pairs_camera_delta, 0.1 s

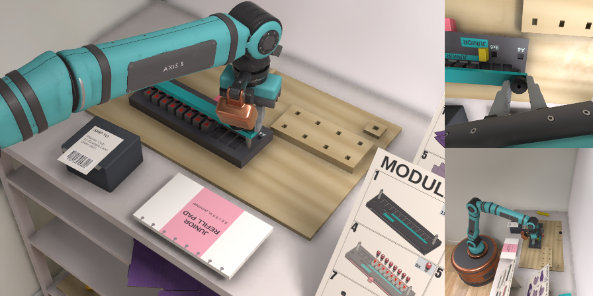R 54 -51 1312, 1 70 71, 94 25 -25, 27. Camera 1820, -1 -70 -71

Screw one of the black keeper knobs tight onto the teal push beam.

position x=+0 y=+0 z=-1 rotation rx=+0.0 ry=-0.6 rz=-0.6 grip=-3
